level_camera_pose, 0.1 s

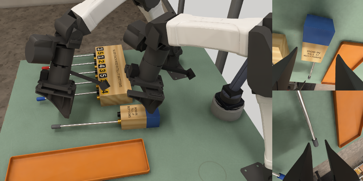R -205 563 509, -26 87 -41, 9 -40 -91, 28. L 39 545 536, -31 95 -6, 10 -3 -99, 75. Camera 638, 0 68 73, 100 0 0
R449641377474587459509460409028 L510636384469595494510497401075

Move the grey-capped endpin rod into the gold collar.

R449636380473587459509460409028 L514630382468595493511497401075
